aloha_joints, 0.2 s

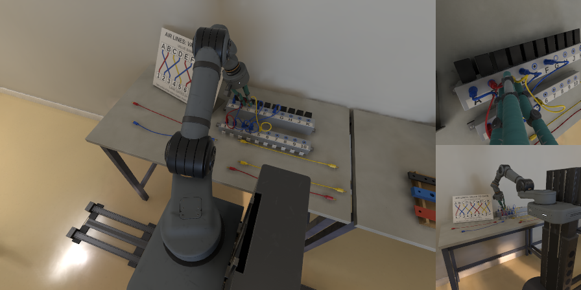R joints 68 14 56 74 -46 54 -15, 72 -653 94, -36 -18 -92, -79 -46 40, 22. Torso joints 837. Base. Camera -35 101 801, 19 -54 -82, -95 -32 0
[1.193, 0.246, 0.973, 1.298, -0.803, 0.944, -0.268, 0.17, 0.837, 0.000, 0.000, 0.000]

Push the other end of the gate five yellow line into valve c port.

[1.296, 0.193, 0.992, 1.174, -0.602, 1.060, -0.540, 0.25, 0.837, 0.000, 0.000, 0.000]
